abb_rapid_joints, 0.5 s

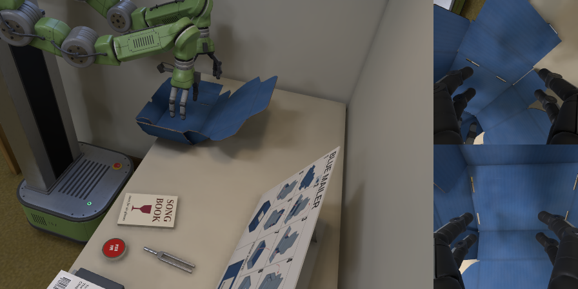R joints -18 18 38 52 52 -137 -21, 570 -40 96, 0 0 -100, -1 100 0, 95, tips 19 -55 147, 18 56 147, -18 56 147, -18 -56 146. L joints 3 3 40 70 60 -131 -94, 562 174 87, 14 -20 -97, 79 61 -1, 95, tips 18 56 146, 18 -56 147, -18 -56 147, -18 55 147. Torso joints 691. Base. Camera 922 -951 802, -18 72 -67, 95 30 6
T_ROB_R: MoveAbsJ [-17.9,17.5,38.0,52.1,51.8,-137.3,-20.7], vmax, fine, tool0;
T_ROB_R: g_MoveTo 94.9;
T_ROB_R: Set_thumb [18.7,-55.4,147.1];
T_ROB_R: Set_index [18.4,55.5,146.7];
T_ROB_R: Set_middle [-18.4,56.3,146.5];
T_ROB_R: Set_ring [-18.4,-55.6,146.3];
T_ROB_L: MoveAbsJ [3.3,2.8,39.6,70.0,60.3,-131.5,-93.7], vmax, fine, tool0;
T_ROB_L: g_MoveTo 95.5;
T_ROB_L: Set_thumb [18.4,55.6,146.4];
T_ROB_L: Set_index [18.4,-55.9,146.6];
T_ROB_L: Set_middle [-18.4,-56.3,146.5];
T_ROB_L: Set_ring [-18.4,55.4,146.6];
Set_torso [690.8];
Set_base [0.0,0.0,0.0];

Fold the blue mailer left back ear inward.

T_ROB_R: MoveAbsJ [-17.8,13.9,48.3,41.7,47.1,-130.2,-25.7], vmax, fine, tool0;
T_ROB_R: g_MoveTo 94.8;
T_ROB_R: Set_thumb [18.6,-55.5,147.1];
T_ROB_R: Set_index [18.4,55.8,146.7];
T_ROB_R: Set_middle [-18.4,56.0,146.6];
T_ROB_R: Set_ring [-18.4,-55.8,147.1];
T_ROB_L: MoveAbsJ [10.0,28.1,15.6,58.5,60.9,-122.8,-137.2], vmax, fine, tool0;
T_ROB_L: g_MoveTo 95.0;
T_ROB_L: Set_index [18.4,-55.3,146.5];
T_ROB_L: Set_middle [-18.4,-55.8,146.9];
T_ROB_L: Set_ring [-18.4,55.7,146.6];
Set_torso [694.1];
Set_base [0.1,0.0,0.0];
